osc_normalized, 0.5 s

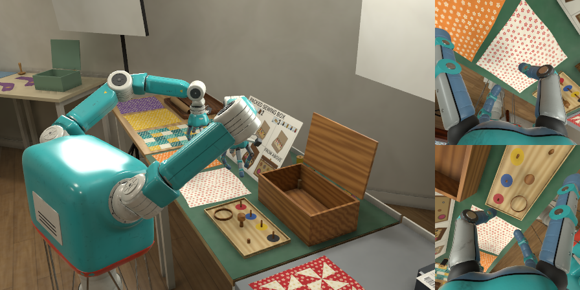R 466 -211 194, 0 -1 -100, -82 58 0, 45, tips 0 -33 123, 96 0 109, 0 25 124, -96 0 109. L 545 74 175, 0 -1 -100, 90 -43 1, 45, tips 0 33 124, 96 0 108, 0 -26 124, -96 0 108. Base. Camera -433 -1095 825, 62 67 -40, 73 -69 -3

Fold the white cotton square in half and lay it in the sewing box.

[0.189, 0.627, -0.286, -0.004, -0.005, 0.556, 0.64, 0.000, 0.066, -0.016, -0.014, 0.000, 0.007, 0.000, -0.074, -0.028, 0.014, 0.000, 0.007, 0.148, 0.116, -0.275, -0.006, 0.006, 0.376, 0.60, 0.000, -0.053, -0.020, -0.011, 0.000, 0.017, 0.000, 0.081, -0.035, 0.011, 0.000, 0.016, 0.000, 0.000, 0.000]
